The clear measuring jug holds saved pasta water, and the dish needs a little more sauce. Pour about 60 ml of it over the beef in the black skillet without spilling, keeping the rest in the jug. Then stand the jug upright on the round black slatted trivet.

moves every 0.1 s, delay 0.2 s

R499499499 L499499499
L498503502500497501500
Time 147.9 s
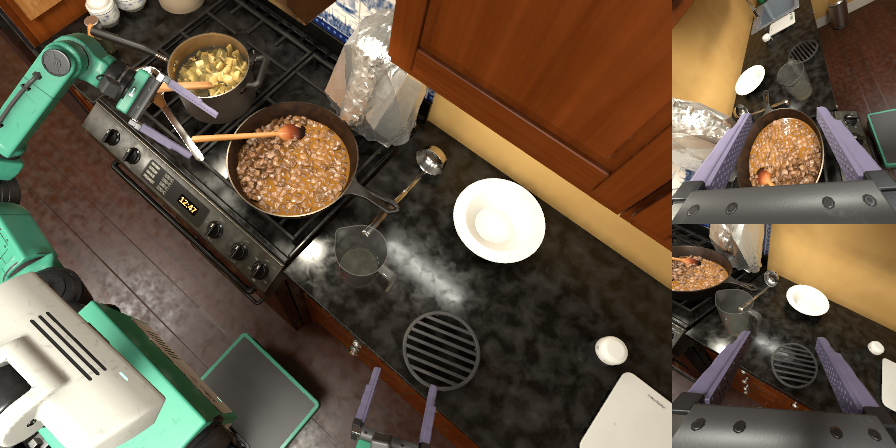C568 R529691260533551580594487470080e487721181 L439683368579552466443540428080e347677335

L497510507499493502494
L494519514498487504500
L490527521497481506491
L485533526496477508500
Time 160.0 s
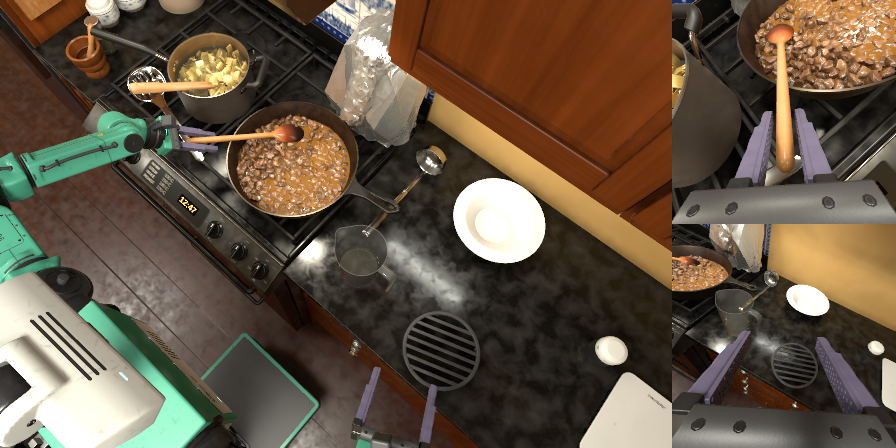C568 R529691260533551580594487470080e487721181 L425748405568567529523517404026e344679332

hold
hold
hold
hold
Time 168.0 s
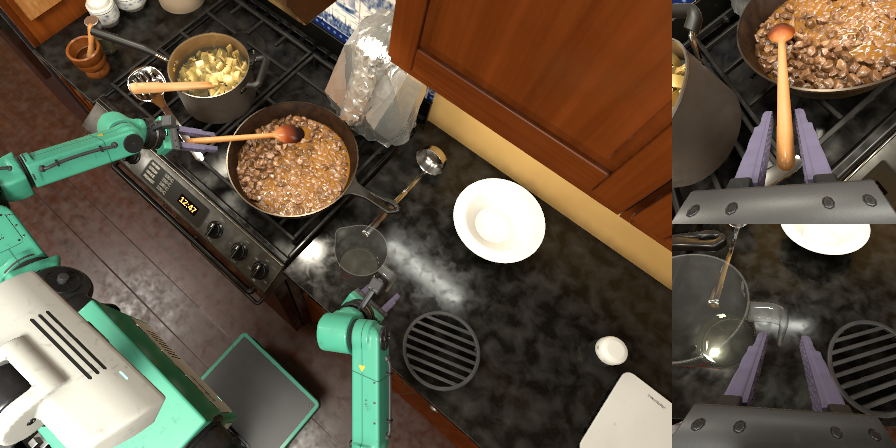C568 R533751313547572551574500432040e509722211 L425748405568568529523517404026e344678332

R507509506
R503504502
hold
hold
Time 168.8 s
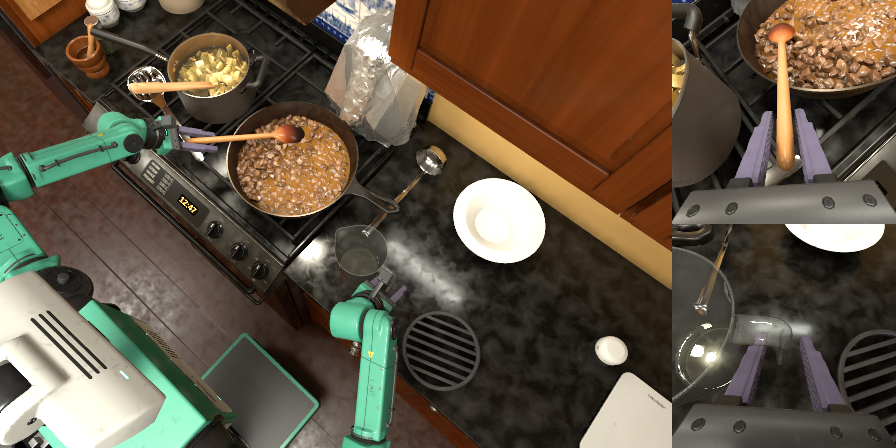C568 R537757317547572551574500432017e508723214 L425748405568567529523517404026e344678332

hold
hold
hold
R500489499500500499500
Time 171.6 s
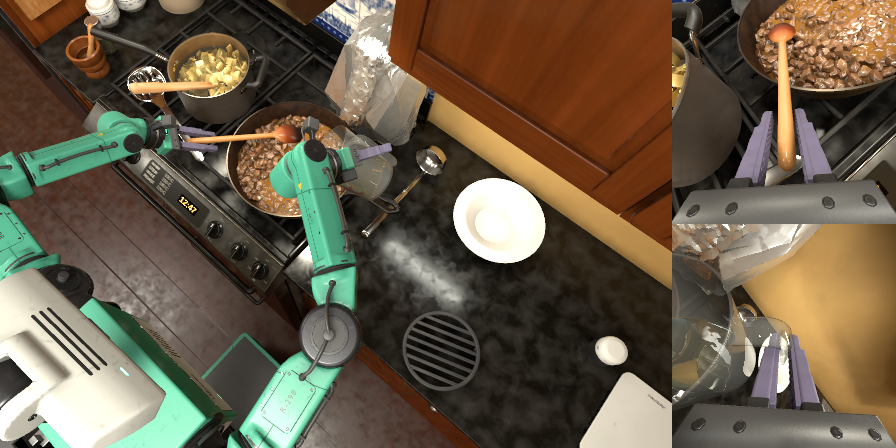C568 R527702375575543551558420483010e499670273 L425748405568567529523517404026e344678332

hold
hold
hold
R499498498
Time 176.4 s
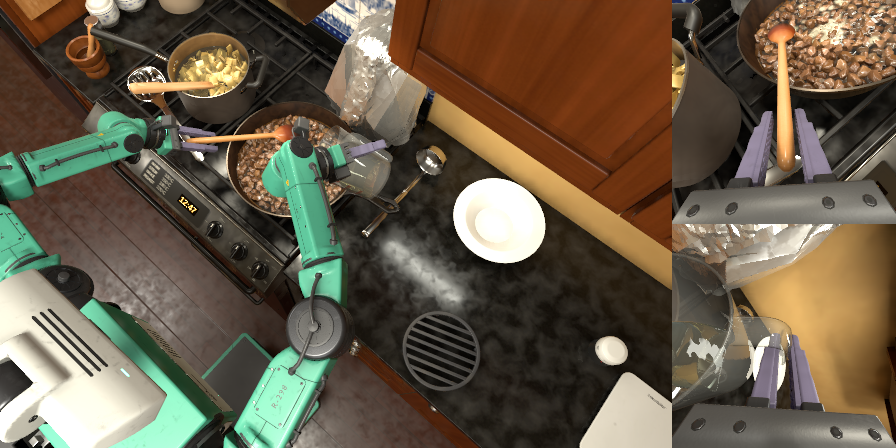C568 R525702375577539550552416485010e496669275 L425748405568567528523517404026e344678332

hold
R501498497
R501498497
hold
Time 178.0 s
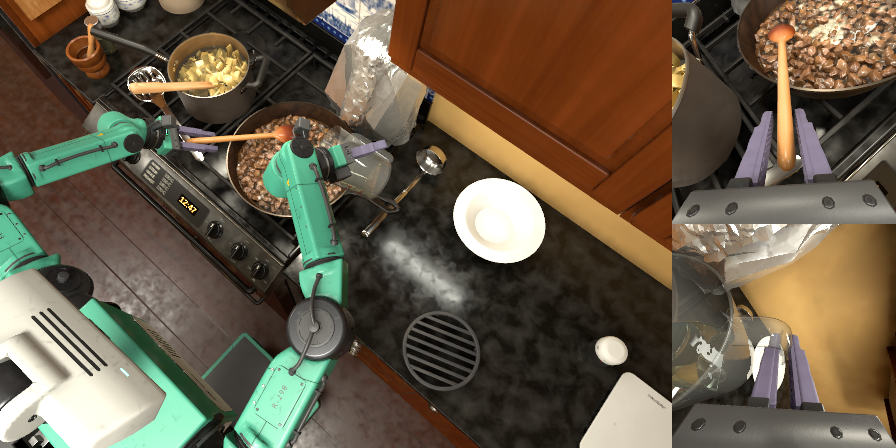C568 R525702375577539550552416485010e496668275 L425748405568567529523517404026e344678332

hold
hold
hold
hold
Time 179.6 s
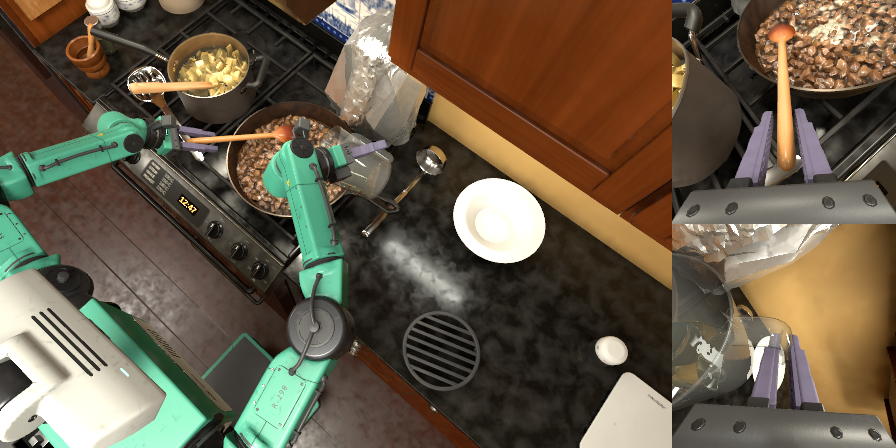C568 R525702375577539550552416485010e496668275 L425748405568567529523517404026e344678332

hold
hold
hold
hold
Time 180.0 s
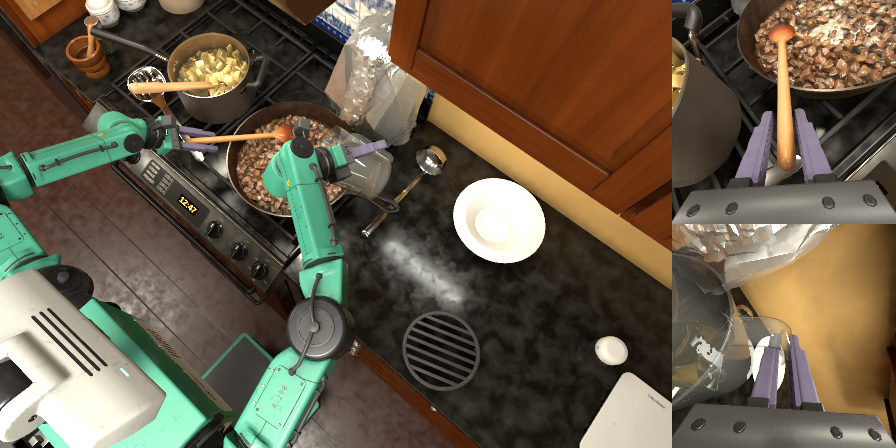C568 R525702375577539550552416485010e496668275 L425748405568567529523517404026e344678332

hold
hold
hold
hold
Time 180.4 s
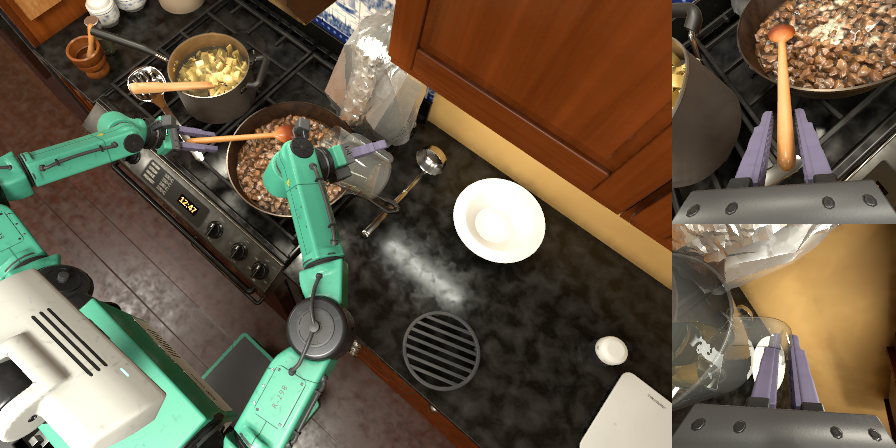C568 R525702375577539550552416485010e496668275 L425748405568567529523517404026e344678332

hold
hold
hold
hold
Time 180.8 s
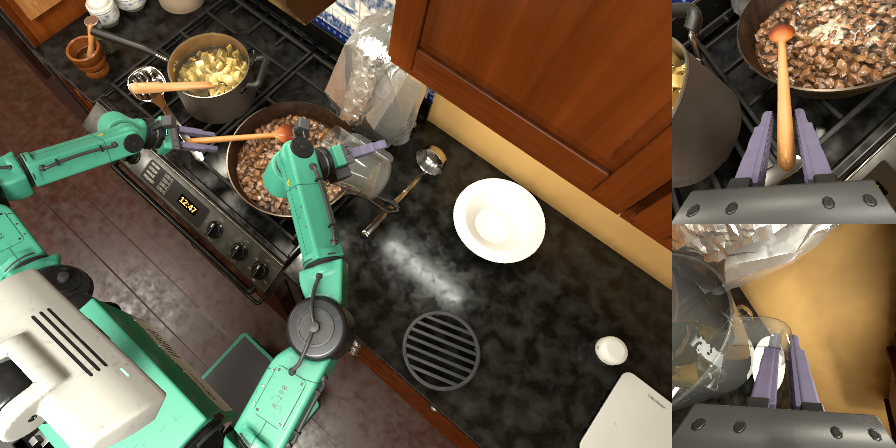C568 R525702375577539550552416485010e496668275 L425748405568567529523517404026e344678332

hold
hold
hold
hold
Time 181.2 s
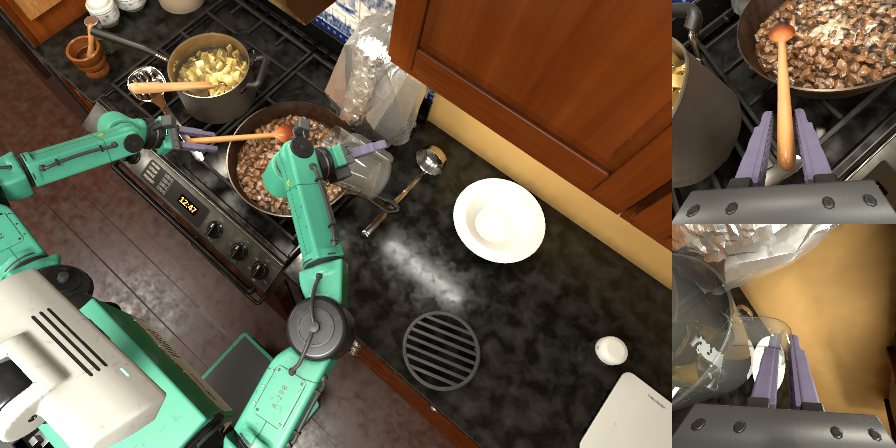C568 R525702375577539550552416485010e496668275 L425748405568567529523517404026e344678332

hold
hold
hold
hold
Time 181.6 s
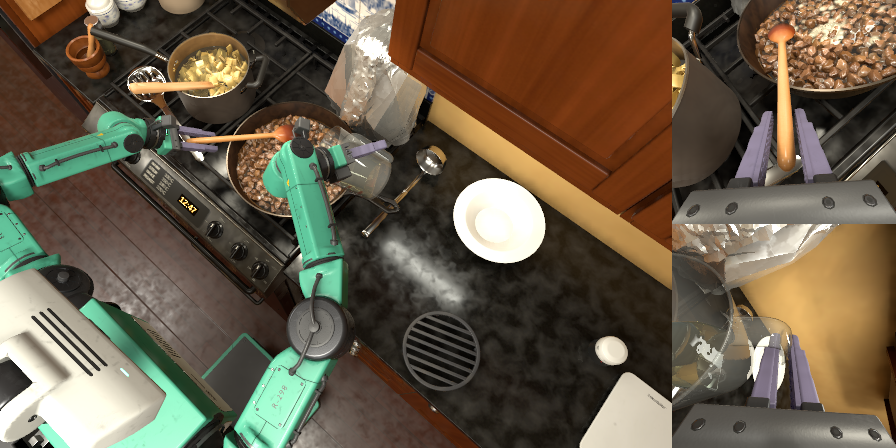C568 R525702375577539550552416485010e496668275 L425748405568567529523517404026e344678332

hold
hold
hold
hold
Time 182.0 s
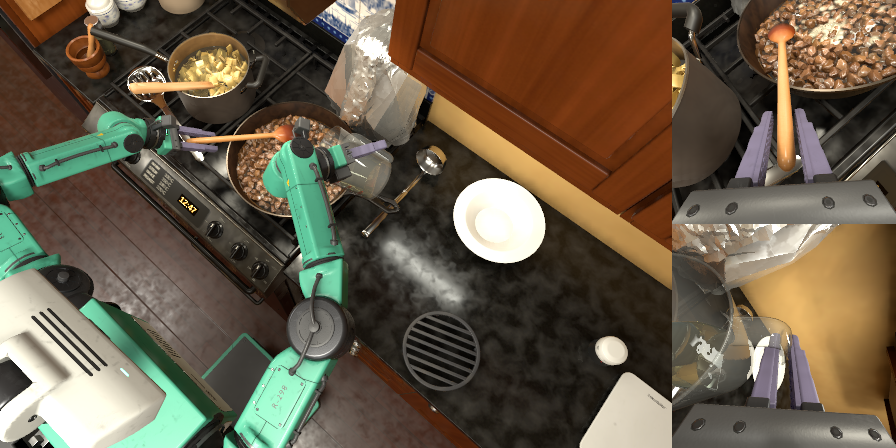C568 R525702375577539550552416485010e496668275 L425748405568567529523517404026e344678332

hold
hold
hold
hold
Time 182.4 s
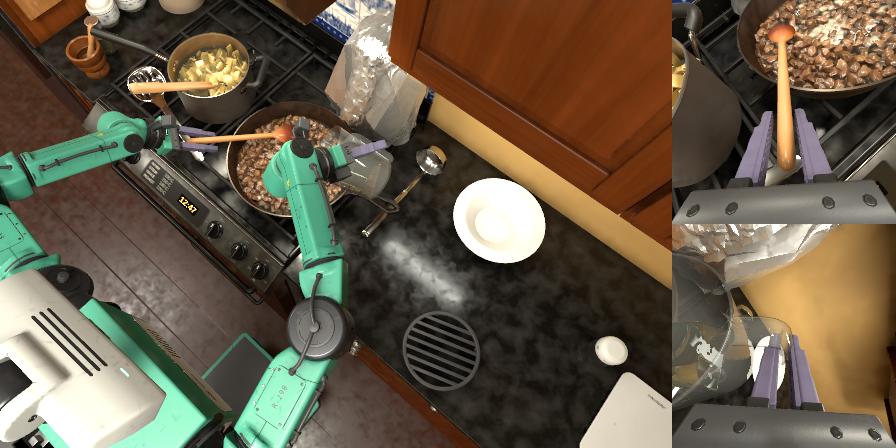C568 R525702375577539550552416485010e496668275 L425748405568567529523517404026e344678332

hold
hold
hold
hold
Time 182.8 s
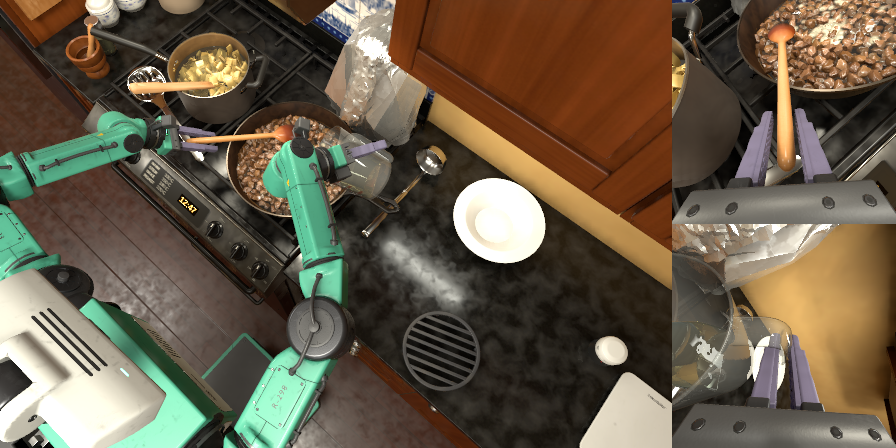C568 R525702375577539550552416485010e496668275 L425748405568567529523517404026e344678332

hold
hold
hold
hold
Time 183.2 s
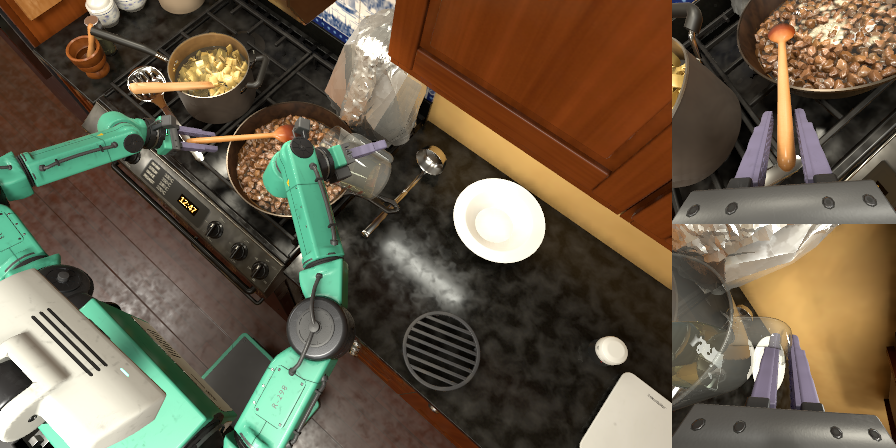C568 R525702375577539550552416485010e496668275 L425748405568567529523517404026e344678332

hold
hold
hold
hold
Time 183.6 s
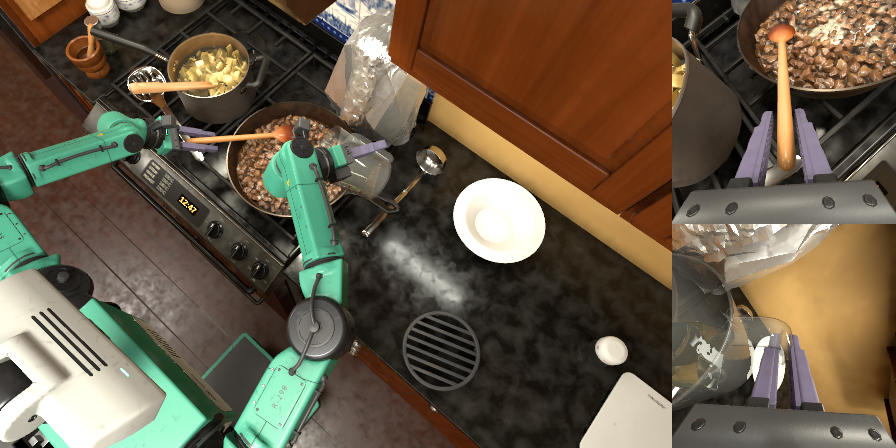C568 R525702375577539550552416485010e496668275 L425748405568567529523517404026e344678332

hold
hold
hold
hold
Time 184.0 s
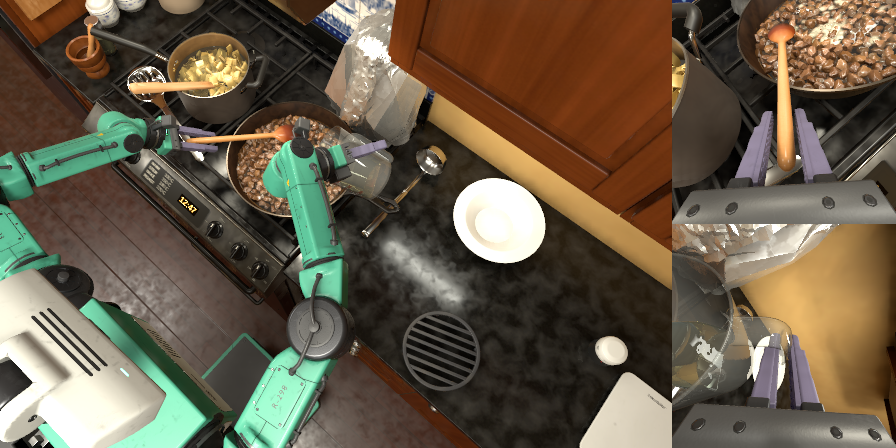C568 R525702375577539550552416485010e496668275 L425748405568567529523517404026e344678332

hold
hold
hold
hold
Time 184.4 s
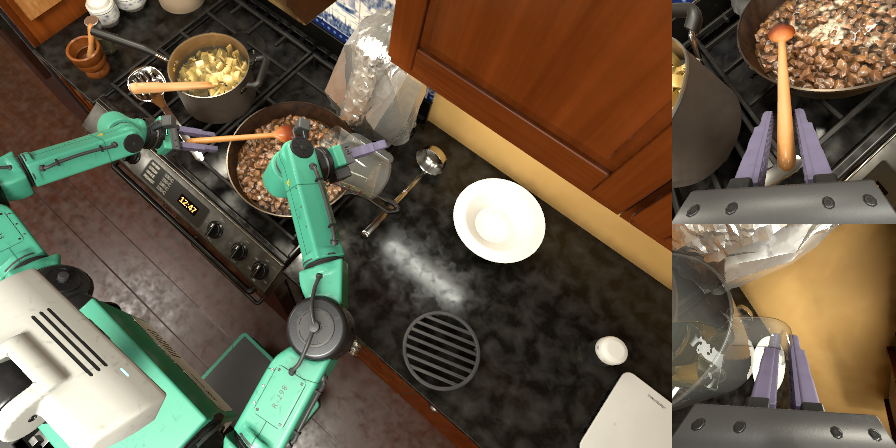C568 R525702375577539550552416485010e496668275 L425748405568567529523517404026e344678332

hold
hold
hold
hold
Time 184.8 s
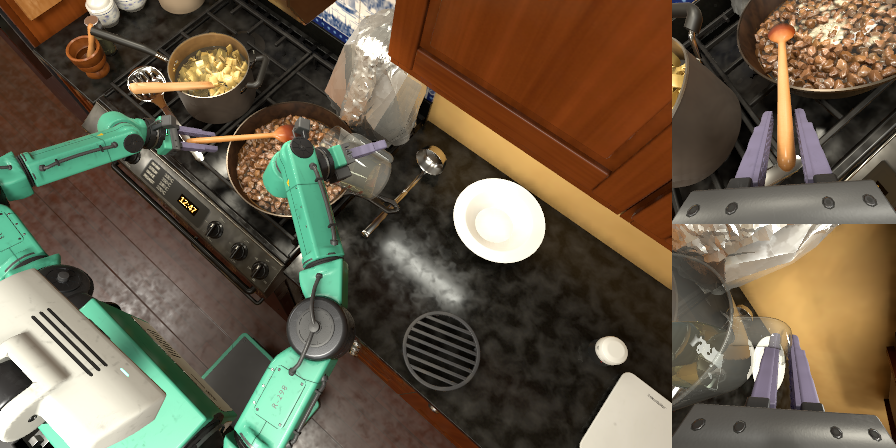C568 R525702375577539550552416485010e496668275 L425748405568567529523517404026e344678332

hold
hold
hold
hold
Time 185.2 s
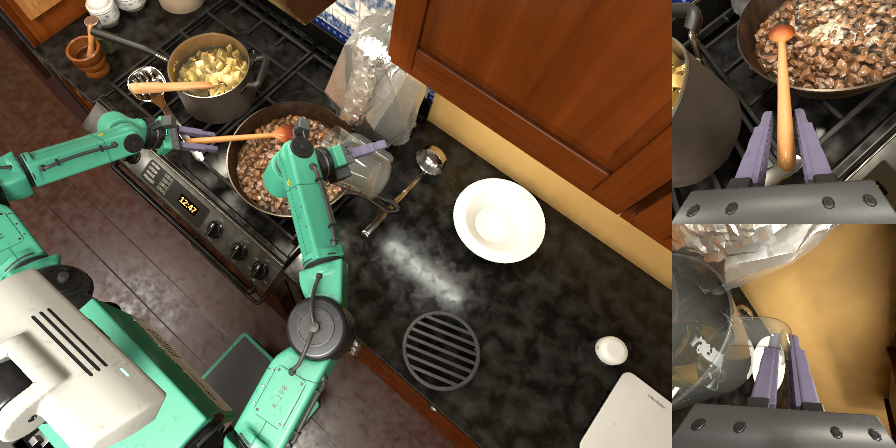C568 R525702375577539550552416485010e496668275 L425748405568567529523517404026e344678332

hold
hold
hold
hold
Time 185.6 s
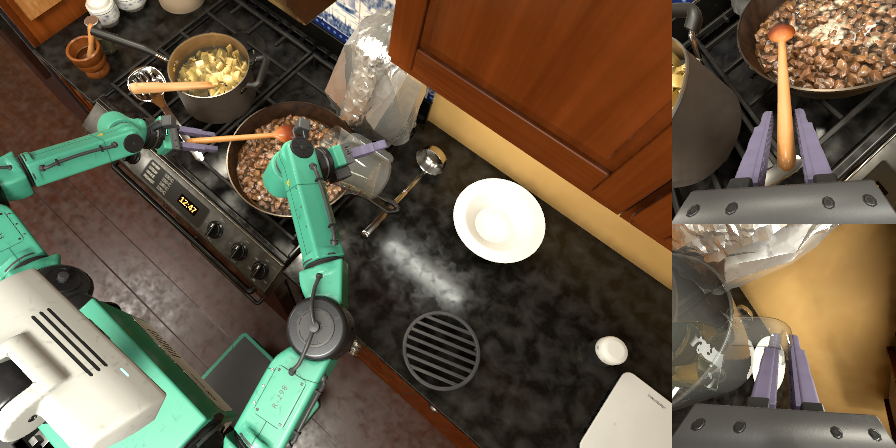C568 R525702375577539550552416485010e496668275 L425748405568567529523517404026e344678332

hold
hold
hold
hold
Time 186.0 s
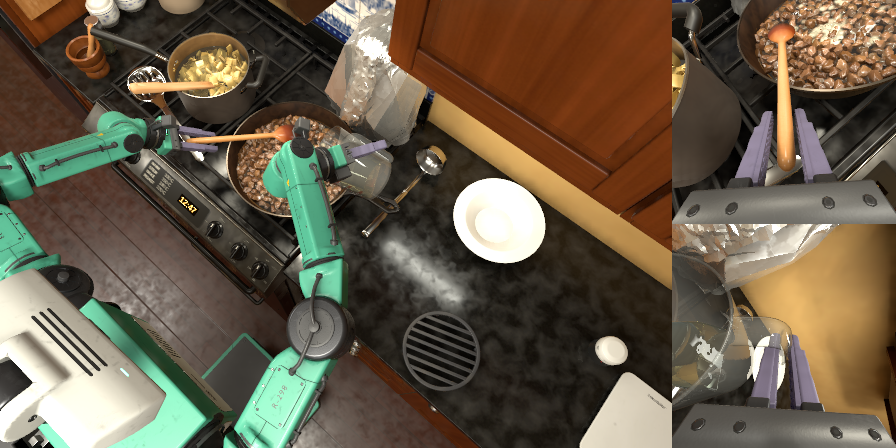C568 R525702375577539550552416485010e496668275 L425748405568567529523517404026e344678332

hold
hold
hold
hold
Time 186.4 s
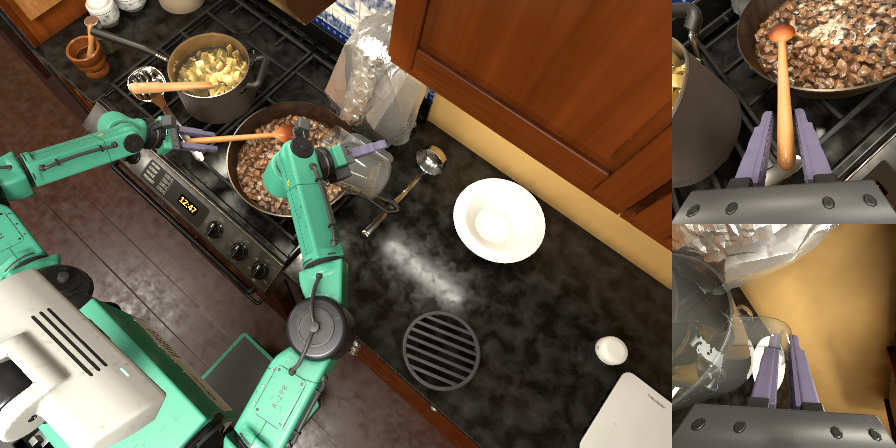C568 R525702375577539550552416485010e496668275 L425748405568567529523517404026e344678332

hold
hold
hold
hold
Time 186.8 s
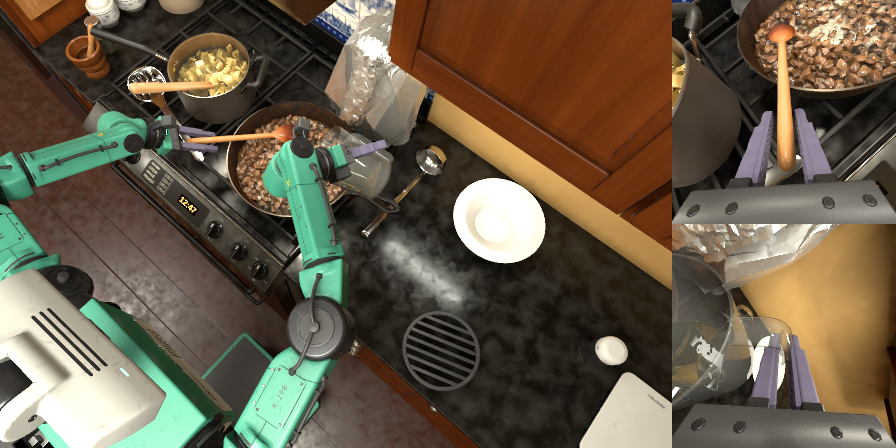C568 R525702375577539550552416485010e496668275 L425748405568567529523517404026e344678332

hold
hold
hold
hold
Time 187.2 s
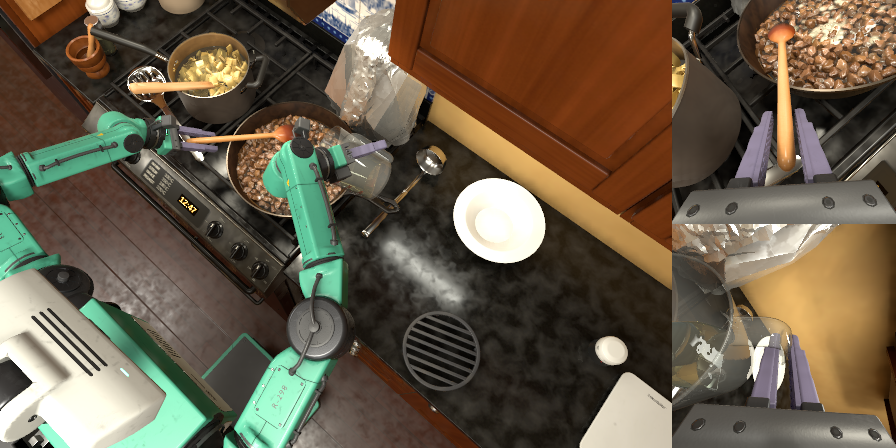C568 R525702375577539550552416485010e496668275 L425748405568567529523517404026e344678332

hold
hold
hold
hold
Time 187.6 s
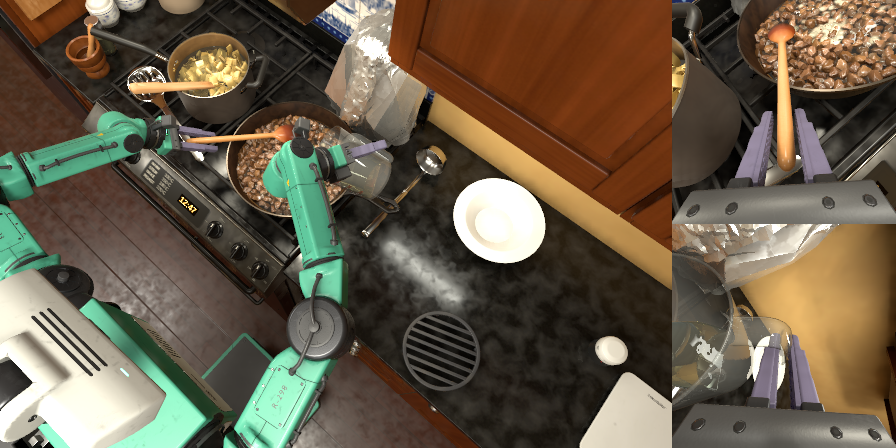C568 R525702375577539550552416485010e496668275 L425748405568567529523517404026e344678332

hold
hold
hold
hold
